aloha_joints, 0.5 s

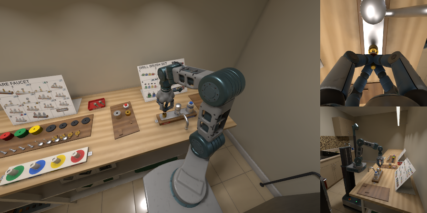R joints 46 -62 3 112 0 65 -119, 487 -27 133, 0 0 -100, -72 70 0, 4, tips 0 -13 157, 12 0 157, 0 11 157, -12 0 157. Torso joints 572. Base. Head -16 47. Camera 16 141 684, 65 -19 -73, -28 -96 0
[0.797, -1.085, 0.051, 1.958, 0.002, 1.132, -2.084, 0.03, 0.000, -0.013, 0.157, 0.012, 0.000, 0.157, 0.000, 0.011, 0.157, -0.012, 0.000, 0.157, 0.572, 0.000, 0.000, 0.000, -0.279, 0.822]

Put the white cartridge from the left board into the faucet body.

[0.802, -1.092, 0.088, 2.011, 0.001, 1.041, -2.081, 0.00, 0.000, -0.003, 0.152, -0.001, 0.000, 0.150, 0.000, -0.006, 0.147, 0.001, 0.000, 0.150, 0.572, 0.000, 0.000, 0.000, -0.277, 0.820]
